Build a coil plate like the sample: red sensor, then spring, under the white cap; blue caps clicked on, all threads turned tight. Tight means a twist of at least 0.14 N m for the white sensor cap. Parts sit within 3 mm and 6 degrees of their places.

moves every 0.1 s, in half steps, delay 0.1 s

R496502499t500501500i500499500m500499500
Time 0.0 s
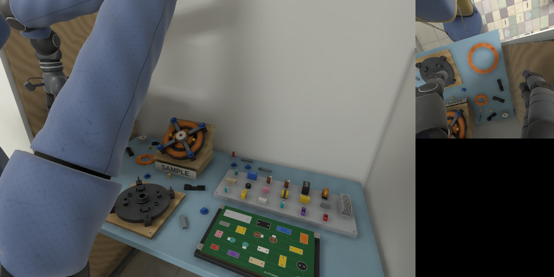C525 R382576440499600500426499567152t500408677i515590678m485590678e471470387

R496502501t500509500i500491500m500491500
R498506501t500512500i500488500m500488500
R498506501t500511499i500489499m500489499
R496504501t500508499i500490499m500490499
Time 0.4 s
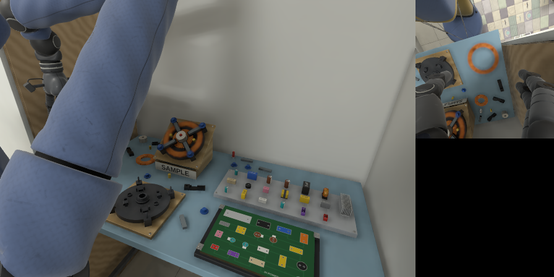C525 R382577440499600500426499567139t500418677i515580679m485580679e472471387

Rt500507500i500489500m500489500
Rt500506500i500488500m500488500
Rt500506500i500488500m500488500
Rt500507500i500488500m500488500
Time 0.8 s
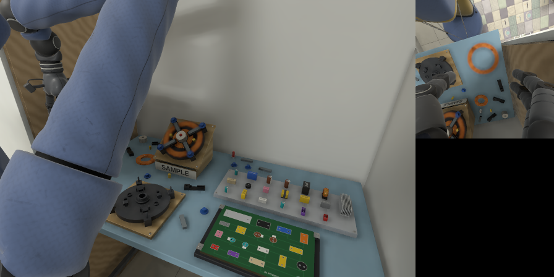C525 R382577440499600500426499567117t500427677i515566678m485566678e472471387

Rt500508500i500488500m500488500
R494502502t500508500i500488500m500488500
Rt500509500i500488500m500488500
Rt500509500i500488500m500488500
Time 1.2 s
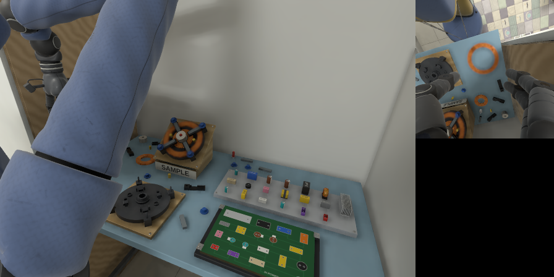C525 R382577440499600500426499567093t500436677i515552678m485552678e472471387

Rt500510500i500488500m500488500
Rt500510500i500488500m500488500
Rt500510500i500488500m500488500
Rt500512500i500488500m500488500
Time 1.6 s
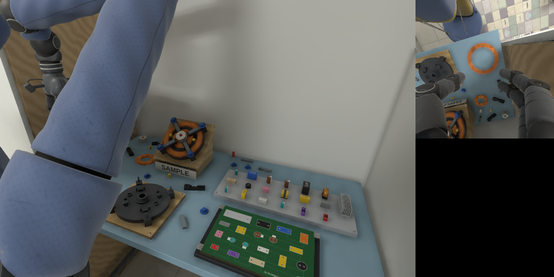C525 R382577440499600500426499567067t500448677i515538678m485538678e471471387

Rt500512500i500488500m500488500
Rt500512500i500494500m500494500
R496502501t500512500i500495500m500495500
Rt500512500i500496500m500496500e546504495
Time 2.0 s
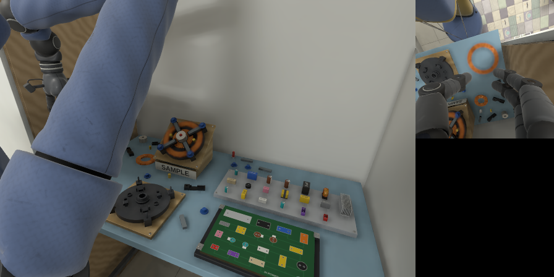C525 R382577440499600500426499567041t500462677i515526678m485526678e471471387

Ri500499500m500499500e547500497
Rt500506498i500494498m500494498e548498501
R496504499t500502500i500499500m500499500e549498503
Rt500504499i500497499m500497499e549494503
